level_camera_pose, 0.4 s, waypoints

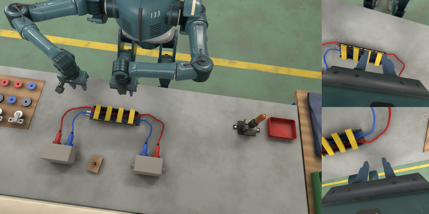R -326 953 475, -1 100 1, -99 -1 14, 38. L -114 952 451, 0 100 1, 99 1 -13, 38. Base. Camera 1919, 4 93 37, 100 -5 0
R419738369499600501401499514038 L471738363500600501599501487038 B500500500

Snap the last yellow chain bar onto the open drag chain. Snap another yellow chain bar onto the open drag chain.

done
